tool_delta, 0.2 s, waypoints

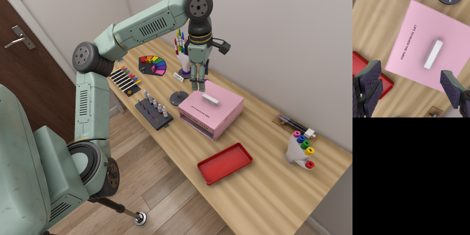R 25 440 497, -1 100 -1, 37 1 93, 76. Base. Camera 1495, -12 79 60, 99 15 0

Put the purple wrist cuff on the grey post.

R513559499499500456500 B500500500
